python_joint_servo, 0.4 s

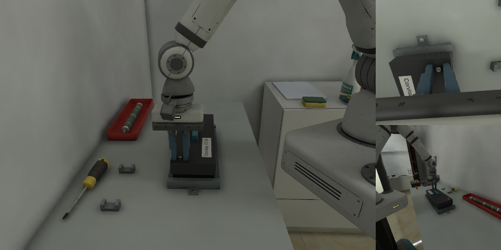R joints -73 31 113 0 36 100, 203 467 81, 0 0 -100, 46 89 0, 17. Torso joints 549. Base. Camera -323 661 422, 84 -35 -43, -39 -92 -2
arm.servo_j([-1.272, 0.546, 1.965, 0.005, 0.635, 1.751])
arm.gripper.move(0.017)
torso.move(0.549)
base.move(0.000, 0.000, 0.000)

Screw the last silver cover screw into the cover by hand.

arm.servo_j([-1.273, 0.547, 1.962, 0.004, 0.638, 0.815])
